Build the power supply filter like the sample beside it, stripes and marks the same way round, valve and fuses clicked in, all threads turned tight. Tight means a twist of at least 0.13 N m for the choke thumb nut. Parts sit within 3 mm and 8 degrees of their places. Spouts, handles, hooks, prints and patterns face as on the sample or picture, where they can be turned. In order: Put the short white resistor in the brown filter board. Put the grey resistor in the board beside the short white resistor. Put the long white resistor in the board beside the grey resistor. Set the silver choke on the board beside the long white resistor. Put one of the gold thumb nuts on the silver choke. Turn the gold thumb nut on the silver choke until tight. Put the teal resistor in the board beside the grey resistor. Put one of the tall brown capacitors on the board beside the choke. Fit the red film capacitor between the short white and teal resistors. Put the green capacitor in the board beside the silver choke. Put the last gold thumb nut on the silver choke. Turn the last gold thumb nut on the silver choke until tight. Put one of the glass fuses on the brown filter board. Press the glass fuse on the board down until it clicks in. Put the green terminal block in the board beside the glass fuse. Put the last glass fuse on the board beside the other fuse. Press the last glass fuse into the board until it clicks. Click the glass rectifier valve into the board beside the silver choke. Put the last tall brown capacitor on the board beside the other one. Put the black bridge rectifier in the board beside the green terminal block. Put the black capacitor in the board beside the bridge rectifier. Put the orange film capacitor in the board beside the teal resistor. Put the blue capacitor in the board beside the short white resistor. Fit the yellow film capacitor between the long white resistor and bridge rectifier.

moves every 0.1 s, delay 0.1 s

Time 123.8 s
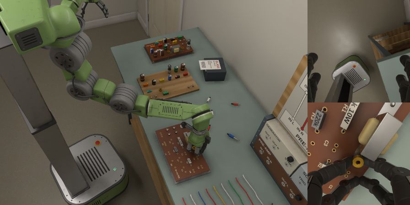C552 R551779393506600495563500578012t519485646i518514646m482506646r482495646e472714413 L410742607500600500600500498126t518574647i518426647m482426647r482574647e385701537

R497499498500517500500t500500501i500499500m500499500r500500499
R495499497500535500500t500501500i500499500m500499500r500501500
R492500496500549500500
R491500497500557500500m500499499
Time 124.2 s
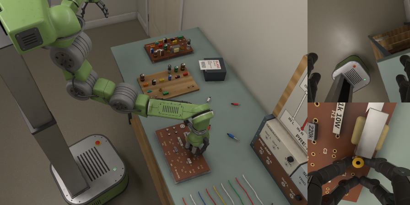C552 R550779392504600493585500552015t518484647i518515646m482508647r482493646e472713413 L410742607500600500600500498126t518574647i518426647m482426647r482574647e385701537

R491499498500558500500t500499499i500500499m500501499r500499499
R492499499500555500500t500494499i500505499m500508499r500492499
R493499500499544500500t500493499i500507499m500510500r500488500
R497499500499510500500t500497501i500506501m500509501
